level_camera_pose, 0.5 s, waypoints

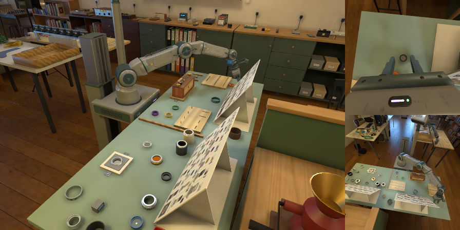R 501 634 1418, 45 89 -9, -21 1 -98, 42. Base. Camera 680, 1 54 84, 100 -2 0
R625658605545589491479501402042 B500500500

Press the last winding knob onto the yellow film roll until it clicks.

R625661604546588491478501402042
